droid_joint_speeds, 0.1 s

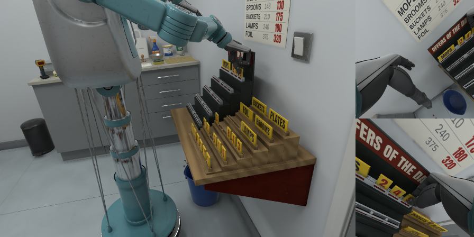R joints 59 26 -77 87 20 -71 75, 560 -118 236, 12 1 -99, 99 -13 11, 0, tips 15 37 125, 17 52 126, 6 44 66. L joints 48 46 -38 129 43 -101 53, 432 220 398, 0 0 -100, -100 0 0, 96, tips 15 12 123, 21 -106 124, 4 -106 125. Torso joints 542. Base. Camera 164 -1015 479, 11 90 -42, 98 -16 -9

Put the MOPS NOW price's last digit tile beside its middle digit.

[-0.01, 0.00, 0.00, -0.01, -0.01, 0.01, 0.00, 1.00, -0.010, -0.036, 0.010, 0.000, 0.010, 0.005, 0.000, 0.000, 0.000, 0.00, 0.00, 0.00, 0.00, 0.00, 0.00, 0.00, 0.00, 0.000, 0.000, 0.000, 0.000, 0.000, 0.000, 0.000, 0.000, 0.000, 0.000, 0.000, 0.000, 0.00]
